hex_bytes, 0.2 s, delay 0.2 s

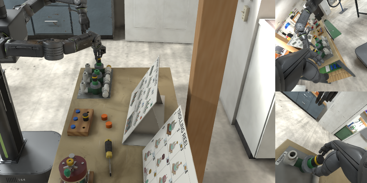R -240 877 1653, 0 100 0, 22 0 98, 45, tips 13 10 105, 20 68 105, 5 68 105, -8 34 55, -18 33 50. L -357 792 1859, 1 100 0, -29 0 96, 31, tips 13 -17 105, 20 -61 105, 6 -61 105, -9 -34 55, -18 -32 50. Base. Camera 995, 0 56 83, 100 -1 0

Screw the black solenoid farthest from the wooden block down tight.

8047FF8058008008009A580081E8008007D88018007D78008008008008008008008008008008008008009C2800800800800800800800800800800800800800800800800800800
